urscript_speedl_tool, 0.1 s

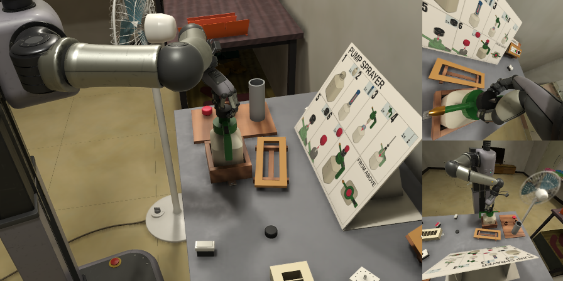R -14 606 967, -7 100 6, 71 9 -70, 36, tips 13 14 105, 21 62 105, 5 63 105, -8 36 47. Base. Camera 796, -5 59 81, 100 8 0

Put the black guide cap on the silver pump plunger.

speedl(in_tool([0.006, 0.006, 0.001, 0.00, -0.08, -0.78]), a=5)
rq_move(125)
set_thumb([0.001, -0.016, 0.001])
set_index([0.002, 0.016, 0.001])
set_middle([0.000, 0.017, 0.002])
set_ring([0.000, 0.000, 0.000])
set_base([0.000, 0.000, 0.00])
